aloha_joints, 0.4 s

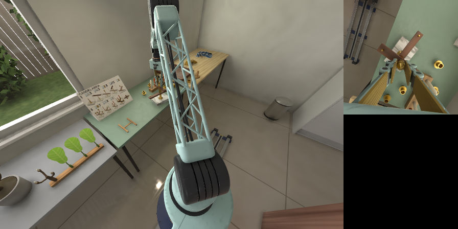R joints 40 53 74 0 53 -146, 757 -610 966, 0 0 -100, 96 28 0, 26. Torso joints 172. Base. Camera 28 146 1602, 41 -55 -73, -80 -60 0
[0.696, 0.928, 1.293, -0.005, 0.920, -2.550, 0.15, 0.172, 0.000, 0.000, 0.000]

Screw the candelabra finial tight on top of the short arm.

[0.696, 0.929, 1.290, -0.004, 0.923, -1.906, 0.00, 0.172, 0.000, 0.000, 0.000]
